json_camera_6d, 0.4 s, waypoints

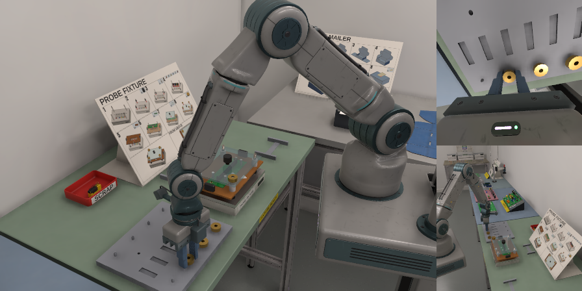R -70 265 954, 0 88 48, 61 -38 69, 27. Base. Camera 725, 0 -88 -48
{"arm": {"position": [-0.070, 0.265, 0.954], "rotation": [-0.790, -0.294, 0.537, 0.613, -0.378, 0.694], "gripper": 0.027}, "base": [0.000, 0.000, 0.000]}

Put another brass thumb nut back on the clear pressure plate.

{"arm": {"position": [-0.070, 0.239, 0.946], "rotation": [-0.923, -0.184, 0.338, 0.385, -0.443, 0.810], "gripper": 0.021}, "base": [0.000, 0.000, 0.000]}
